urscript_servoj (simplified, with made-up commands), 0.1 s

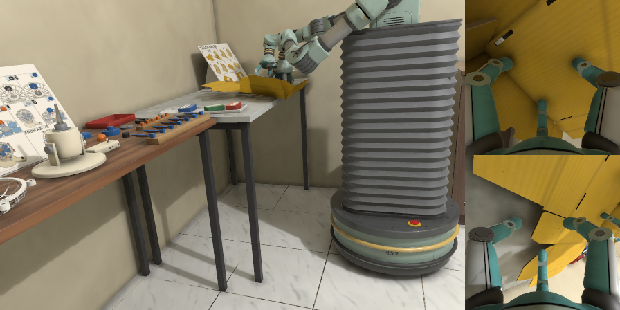R joints 70 29 -63 31 129 -100 -61, 642 -273 805, 3 53 -85, 3 85 53, 75, tips 0 -46 147, 39 23 146, -39 22 147. L joints 51 0 -59 87 87 -135 -69, 504 -47 780, 18 0 -98, 98 -5 18, 105, tips 0 60 147, 52 -31 147, -51 -30 147. Torso joints 325. Base. Camera 65 1673 1029, 37 -88 -30, -93 -36 -10
right: servoj([1.2237, 0.5000, -1.0938, 0.5481, 2.2565, -1.7507, -1.0562])
right: rq_move(121)
right: set_thumb([0.000, -0.046, 0.147])
right: set_index([0.039, 0.023, 0.146])
right: set_middle([-0.039, 0.022, 0.147])
left: servoj([0.8928, 0.0024, -1.0317, 1.5131, 1.5105, -2.3634, -1.2039])
left: rq_move(67)
left: set_thumb([0.000, 0.060, 0.147])
left: set_index([0.052, -0.031, 0.147])
left: set_middle([-0.051, -0.030, 0.147])
set_torso([0.325])
set_base([0.000, 0.000, 0.0000])

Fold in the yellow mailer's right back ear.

right: servoj([1.2081, 0.4915, -1.1045, 0.6567, 2.2257, -1.7006, -0.9720])
right: rq_move(120)
right: set_middle([-0.040, 0.023, 0.147])
left: servoj([0.8709, 0.0085, -1.0266, 1.5140, 1.4626, -2.3271, -1.2377])
left: set_thumb([0.000, 0.059, 0.146])
left: set_index([0.051, -0.027, 0.148])
left: set_middle([-0.056, -0.030, 0.147])
